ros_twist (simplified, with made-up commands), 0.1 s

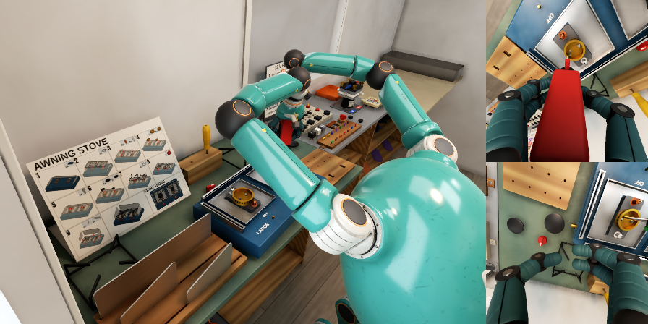R 597 -146 213, 1 0 -100, -48 87 0, 13, tips 0 -16 130, 12 15 130, -12 14 131. L 497 -33 230, 25 -18 -95, 56 83 -1, 35, tips 0 24 144, 12 -28 146, -12 -28 146. Base. Camera -137 725 752, 62 -56 -55, -64 -76 5

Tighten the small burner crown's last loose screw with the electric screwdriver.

right_twist: {linear: {x: 0.000, y: 0.000, z: 0.000}, angular: {x: 0.00, y: 0.00, z: 0.00}}
right_gripper: {position: 0.013}
right_thumb: {thumb_x: 0.000, thumb_y: 0.000, thumb_z: 0.000}
right_index: {index_x: 0.000, index_y: 0.000, index_z: 0.000}
right_middle: {middle_x: 0.000, middle_y: 0.000, middle_z: 0.000}
left_twist: {linear: {x: 0.007, y: -0.004, z: 0.000}, angular: {x: 0.00, y: 0.00, z: 0.00}}
left_gripper: {position: 0.020}
left_thumb: {thumb_x: 0.000, thumb_y: 0.000, thumb_z: 0.000}
left_index: {index_x: 0.000, index_y: 0.000, index_z: 0.000}
left_middle: {middle_x: 0.000, middle_y: 0.000, middle_z: 0.000}
cmd_vel: {linear: {x: 0.000, y: 0.000}, angular: {z: 0.00}}
